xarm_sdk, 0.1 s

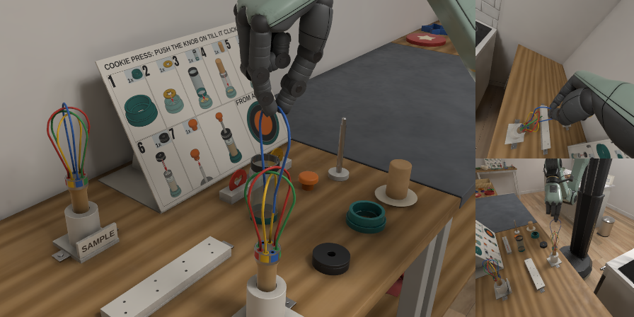R 600 231 339, 5 3 -100, 69 72 6, 0, tips 19 49 148, 22 66 150, 8 53 76, -14 51 68. Camera 398 775 567, 37 -80 -46, -91 -42 0
arm.set_servo_cartesian([599.8, 230.7, 338.7, 176.5, 0.8, 136.4])
arm.set_gripper_position(0)
arm.move_thumb(19.3, 48.9, 148.3)
arm.move_index(21.9, 66.2, 149.7)
arm.move_middle(8.1, 53.3, 76.1)
arm.move_ring(-13.5, 50.9, 67.5)

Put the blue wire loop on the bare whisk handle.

arm.set_servo_cartesian([602.5, 232.0, 309.6, 177.0, 0.7, 136.3])
arm.move_thumb(20.5, 57.6, 145.6)
arm.move_index(22.8, 58.8, 147.5)
arm.move_middle(8.1, 53.2, 76.0)
arm.move_ring(-13.5, 50.5, 68.1)
